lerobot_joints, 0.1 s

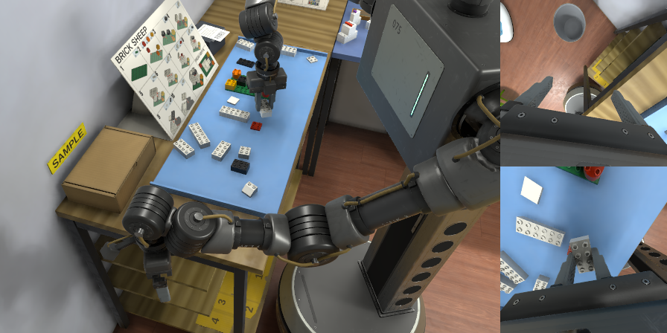R joints 86 62 -121 135 -65 -25 64, 307 -368 80, 0 0 -100, -100 -7 0, 30. L joints 42 -9 1 69 -18 -113 22, 638 162 112, 0 0 -100, 0 -100 0, 110. Torso joints 804. Base. Camera 562 614 927, -14 -65 -75, -98 18 3
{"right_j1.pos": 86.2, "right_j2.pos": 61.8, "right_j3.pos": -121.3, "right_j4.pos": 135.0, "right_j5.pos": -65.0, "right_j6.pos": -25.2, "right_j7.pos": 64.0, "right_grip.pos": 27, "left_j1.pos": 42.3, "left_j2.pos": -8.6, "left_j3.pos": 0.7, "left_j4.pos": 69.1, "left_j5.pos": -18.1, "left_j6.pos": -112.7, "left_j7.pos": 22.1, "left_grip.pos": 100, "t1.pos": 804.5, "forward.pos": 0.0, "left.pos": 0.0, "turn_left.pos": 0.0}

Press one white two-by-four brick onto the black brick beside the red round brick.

{"right_j1.pos": 87.7, "right_j2.pos": 72.9, "right_j3.pos": -120.4, "right_j4.pos": 131.8, "right_j5.pos": -64.8, "right_j6.pos": -21.6, "right_j7.pos": 60.7, "right_grip.pos": 0, "left_j1.pos": 42.3, "left_j2.pos": -8.6, "left_j3.pos": 0.7, "left_j4.pos": 69.1, "left_j5.pos": -18.1, "left_j6.pos": -112.7, "left_j7.pos": 22.1, "left_grip.pos": 100, "t1.pos": 804.5, "forward.pos": 0.0, "left.pos": 0.0, "turn_left.pos": 0.0}
